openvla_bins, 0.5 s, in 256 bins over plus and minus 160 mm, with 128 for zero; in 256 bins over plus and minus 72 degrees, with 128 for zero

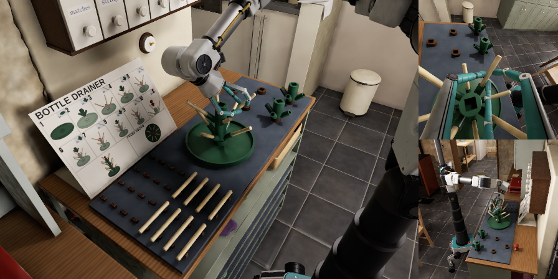R 108 -115 955, 64 31 71, 32 73 -60, 18, tips 0 -12 200, 16 8 199, -15 9 199. Camera 723, 0 -75 -66

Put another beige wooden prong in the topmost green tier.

128 126 125 128 128 128 28 128 121 130 130 133 130 127 132 129
